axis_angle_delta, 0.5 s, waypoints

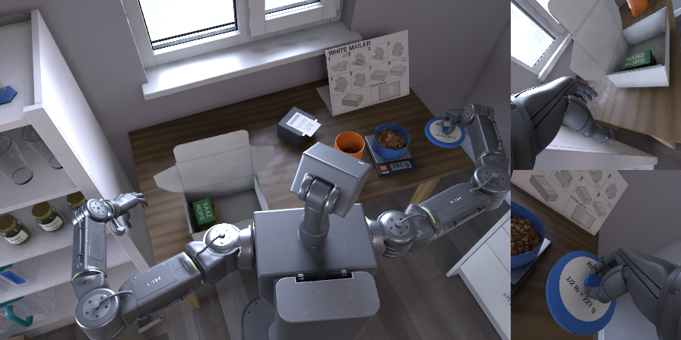R 558 -587 134, 0 0 -100, 100 -8 0, 21, tips 13 22 104, 19 55 105, 4 56 105, -10 49 102, -23 51 91. L 288 494 166, 7 -5 -100, -84 53 -9, 70, tips 13 2 105, 18 -80 106, 3 -81 105, -11 -81 102, -23 -81 90. Base. Camera -345 132 1261, 57 -1 -82, -7 -100 -3

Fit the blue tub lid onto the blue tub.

right position: 1.8 13.1 0.2; rotation: 0.10 0.99 -0.10 0.6; gripper: 0.6; thumb: 0.2 2.1 -0.7; index: -0.1 -1.3 -0.4; middle: 0.0 -0.8 -0.3
left position: 0.0 0.0 0.0; gripper: 7.0; thumb: 0.0 0.0 0.0; index: 0.0 0.0 0.0; middle: 0.0 0.0 0.0; ring: 0.0 0.0 0.0; little: 0.0 0.0 0.0
base: 0.0 0.0 0.0
